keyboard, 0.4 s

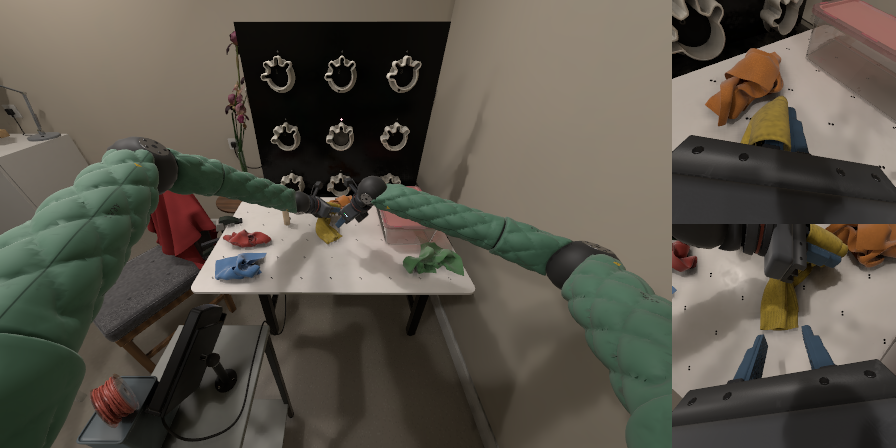R 29 525 723, -38 83 41, 68 -5 73, 47. L 3 589 897, 70 48 53, 60 0 -80, 4. Base. Head 2 36. Camera 636, 0 60 80, 100 0 0

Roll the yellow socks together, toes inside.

R> a17 f29 w9 i1 e9 j4 L> x4
